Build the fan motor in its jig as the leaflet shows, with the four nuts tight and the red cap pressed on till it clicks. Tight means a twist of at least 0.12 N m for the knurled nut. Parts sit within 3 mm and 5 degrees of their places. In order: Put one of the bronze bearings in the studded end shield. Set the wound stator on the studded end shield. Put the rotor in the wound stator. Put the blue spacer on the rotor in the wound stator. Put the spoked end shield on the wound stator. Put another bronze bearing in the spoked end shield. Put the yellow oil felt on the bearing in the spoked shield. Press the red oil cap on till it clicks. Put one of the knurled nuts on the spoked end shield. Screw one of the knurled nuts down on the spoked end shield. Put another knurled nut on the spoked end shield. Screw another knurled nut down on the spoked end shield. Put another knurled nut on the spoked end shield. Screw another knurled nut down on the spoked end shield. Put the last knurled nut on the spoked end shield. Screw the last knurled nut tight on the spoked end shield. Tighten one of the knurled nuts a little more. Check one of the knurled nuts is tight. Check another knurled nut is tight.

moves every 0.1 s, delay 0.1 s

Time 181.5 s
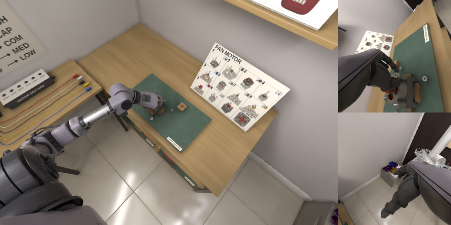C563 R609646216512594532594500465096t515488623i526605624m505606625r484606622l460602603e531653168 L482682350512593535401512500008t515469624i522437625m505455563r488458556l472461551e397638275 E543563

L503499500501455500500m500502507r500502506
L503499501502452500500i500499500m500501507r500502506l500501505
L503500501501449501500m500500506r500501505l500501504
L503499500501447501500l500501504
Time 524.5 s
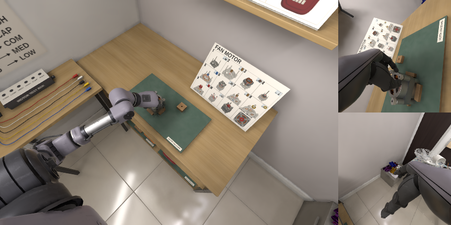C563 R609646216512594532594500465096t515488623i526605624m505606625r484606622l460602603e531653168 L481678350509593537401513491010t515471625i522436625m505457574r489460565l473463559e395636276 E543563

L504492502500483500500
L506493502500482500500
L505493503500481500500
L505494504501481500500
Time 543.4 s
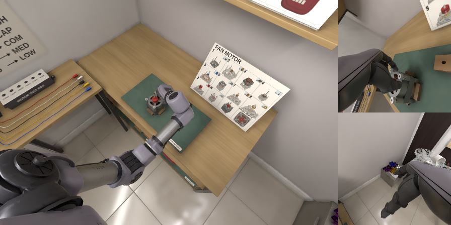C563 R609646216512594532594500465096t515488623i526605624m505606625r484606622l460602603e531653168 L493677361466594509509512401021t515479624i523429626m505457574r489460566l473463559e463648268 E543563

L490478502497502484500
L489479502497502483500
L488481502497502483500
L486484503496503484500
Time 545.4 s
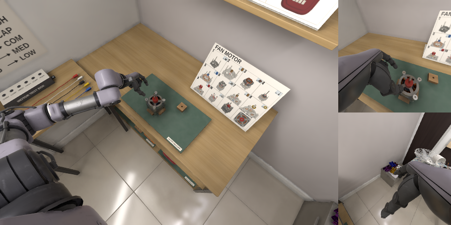C563 R609646216512594532594500465096t515488623i526605624m505606625r484606622l460602603e531653168 L469662365549587489496489401032t515486624i523421626m505457574r489460566l473463559e381612293 E543563

hold
hold
hold
L506500501501508500500t500501500i500499500
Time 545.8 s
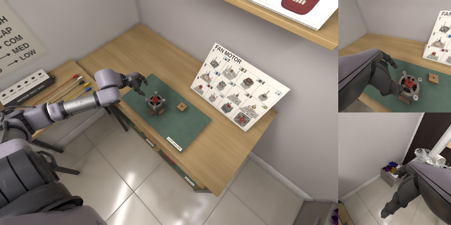C563 R609646216512594532594500465096t515488623i526605624m505606625r484606622l460602603e531653168 L469662365549587489496489401032t515486624i523421626m505457574r489460566l473463559e380612293 E543563

L511500502501515501500t500504500i500496500
L513500503502518501500t500508500i501492500
L513501502502518501500t500510500i501490500
L511503502502518502500t500511500i501489500
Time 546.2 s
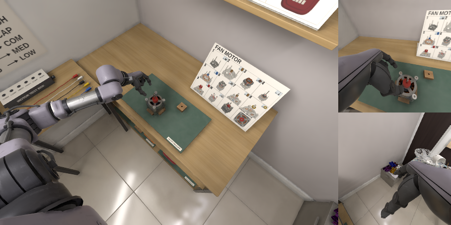C563 R609646216512594532594500465096t515488623i526605624m505606625r484606622l460602603e531653168 L473663365544587480475491404040t515491624i524415626m505457574r489460566l473463559e385616295 E543563

L509504501502518501500t500511500i501490500
L507507501502518501500t500511500i501490500
L505510502503518501500t501510499i501490499
L505511501503518501500
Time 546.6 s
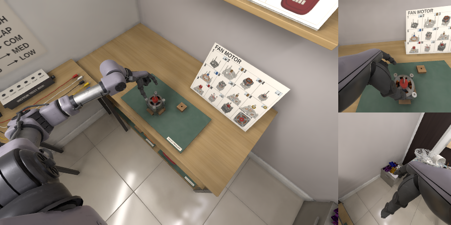C563 R609646216512594532594500465096t515488623i526605624m505606625r484606622l460602603e531653168 L477665366536589472450493414062t514506625i525401626m505457574r489460566l473463559e392620297 E543563

L505510501502517501500t500503499
L502506501501511500500
L501502500
hold
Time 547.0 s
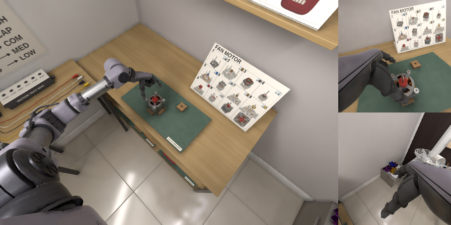C563 R609646216512594532594500465096t515488623i526605624m505606625r484606622l460602603e531653168 L478669366530590467433495426068t515510623i526397625m505457574r489460566l473463559e397623299 E543563

hold
hold
hold
hold
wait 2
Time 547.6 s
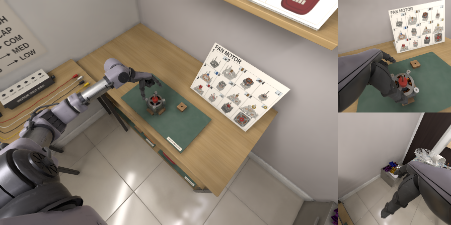C563 R609646216512594532594500465096t515488623i526605624m505606625r484606622l460602603e531653168 L478669366530590468434495425068t515510623i526397625m505457574r489460566l473463559e397623299 E543563

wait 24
L503510497503499503500
L505521494506499505500
L507527491506499506500
L505526493506499506500
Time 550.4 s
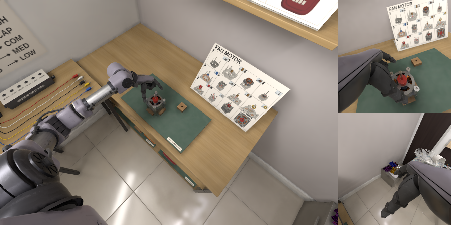C563 R609646215512594532594500465096t515488623i526605624m505606625r484606622l460602603e531653168 L480676364525593474435496424068t515510623i526397625m505457574r489460566l473463559e401630294 E543563

L503521496504499504500
L501516498
L500513500
L500511501
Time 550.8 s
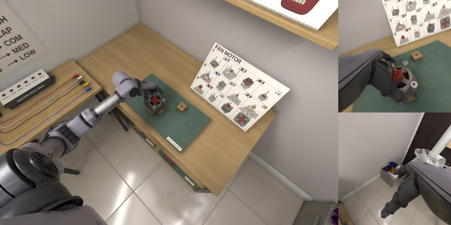C563 R609646216512594532594500465096t515488623i526605624m505606625r484606622l460602603e531653168 L480684363522595477436496424068t515510623i526397625m505457574r489460566l473463559e406635290 E543563

L500506500501500500500
hold
L500500500
hold
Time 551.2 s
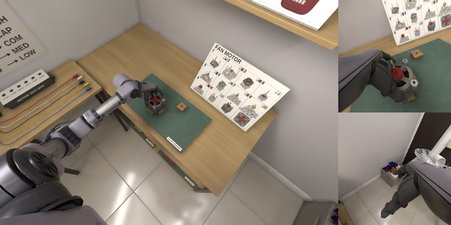C563 R609646216512594532594500465096t515488623i526605624m505606625r484606622l460602603e531653168 L480685363522595478436497424068t515510623i526397625m505457574r489460566l473463559e407636289 E543563

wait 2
Lt500499501i500501501
Lt500493501i499506501
Lt500489501i499510501
Lt500488501i499509500
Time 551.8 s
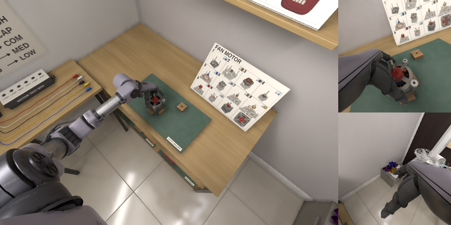C563 R609646216512594532594500465096t515488623i526605624m505606625r484606622l460602603e531653168 L480685363522595478436497424063t515507624i525402627m505457574r489460566l473463559e407636289 E543563

hold
Li499505499
Lt500496498i499508499
Lt500493499i499511500
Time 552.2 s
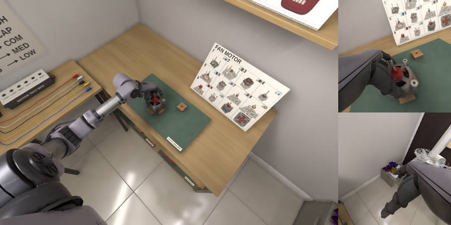C563 R609646216512594532594500465096t515488623i526605624m505606625r484606622l460602603e531653168 L480685363522595478436497424051t515498625i525408626m505457574r489460566l473463559e407636289 E543563

Lt500489500i499513500
Lt500495501i499508501
Lt502487501i499515500m500500497r500500498l500500498
Lt503479499i498523498r500500497
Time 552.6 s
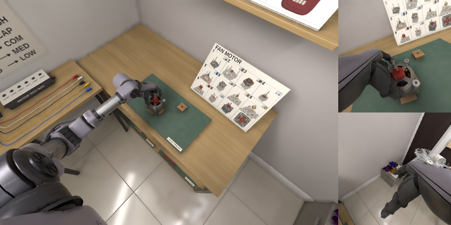C563 R609646216512594532594500465096t515488623i526605624m505606625r484606622l460602603e531653168 L480685364521595478436497423048t513497624i524411626m505457574r489460566l473463559e407636289 E543563

Lt503478499i498523498m500500497l500500497
Lm500500497r500500497
L502502496499499500500m500500497r500500497l500500498
L502502495499496500500t505479499m500500497l500500498
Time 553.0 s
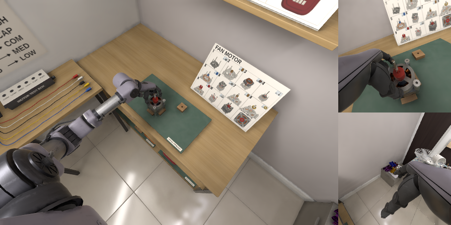C563 R609646216512594532594500465096t515488623i526605624m505606625r484606622l460602603e532653168 L480685364521595479436497423045t511495624i524413626m505457570r489460562l473463556e407636289 E543563

L502502495499495499500m500500497r500499497l500500498
L502503495499495499500i498523498m500500497l500499498
L502503496500494500500m500500497r500499497l500499498
L502502496500494500500m500500497l500499498
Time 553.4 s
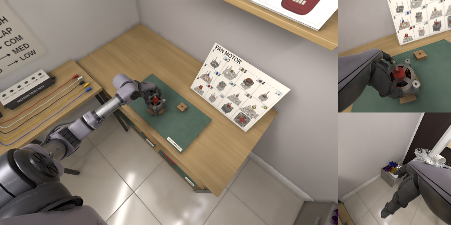C563 R609646216511594532594500465096t515488623i526605624m505606625r484606622l460602603e532653168 L480685364523595480441497419045t509494624i524412626m505457567r488459559l473462554e406637287 E543563

L502502496499495500500m500499498r500499498l500499498
Lm500499498
Lm500499499r500499499l500499499
Ll500499499
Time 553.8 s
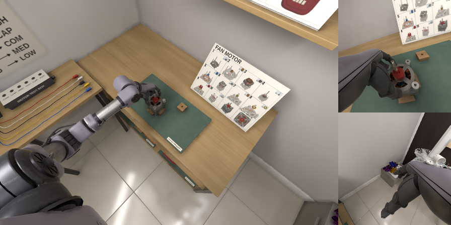C563 R609646216512594532594500465096t515488623i526605624m505606625r484606622l460602603e531653168 L480685364524595481447497415045t508495624i524413626m505456563r488458556l472461551e407638286 E543563

hold
hold
hold
hold
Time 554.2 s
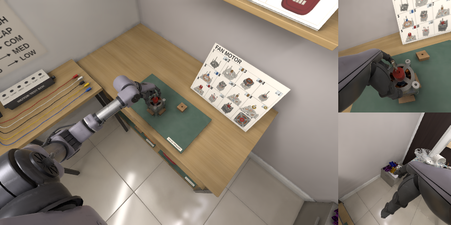C563 R609646216512594532594500465096t515488623i526605624m505606625r484606622l460602603e532653168 L480685364524595481447497415045t509495624i524413626m505455563r488457556l472460551e407638286 E543563

L502502497
hold
hold
hold
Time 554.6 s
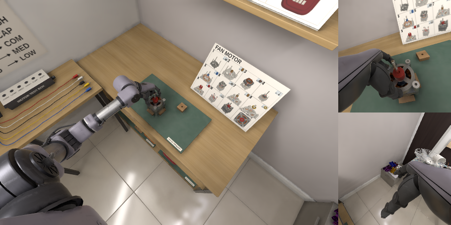C563 R609646216512594532594500465096t515488623i526605624m505606625r484606622l460602603e531653168 L480685364524595481447497415045t509495624i524413626m505455563r488457556l472460551e407638286 E543563

hold
hold
hold
hold
Lt506480500i498521498
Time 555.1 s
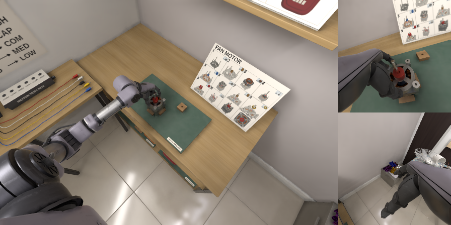C563 R609646216512594532594500465096t515488623i526605624m505606625r484606622l460602603e531653168 L480685364524595481447497415045t509495624i524413626m505455563r488457556l472460551e407638286 E543563

Lt506491502i499511501m500501503r500501503l500501503
Lt506507502i501494502m500502507r500501505l500501504
Lt506514499i502485499m500501507r500503507l501503506
Lt505514498i501485498m500500506r500502507l501502506
Lt502509498i501491498m500499505r500501505l500501505
